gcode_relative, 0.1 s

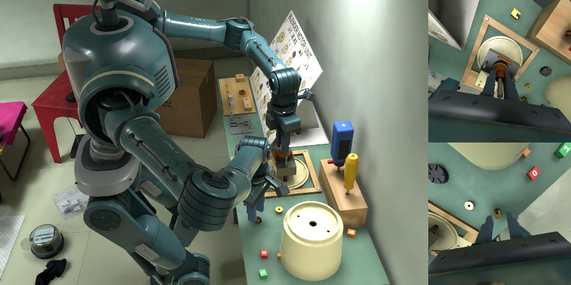R 329 -243 844, 0 0 -100, -61 -79 0, 30. L 432 -72 910, 0 0 -100, 25 -97 0, 17. Base. Camera 217 -1039 1734, 2 78 -63, 99 -8 -7

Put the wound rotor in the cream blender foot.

T2 G91 G1 X0.5 Y-0.2 Z-0.9 A0.0 B0.0 C0.0 S0.0
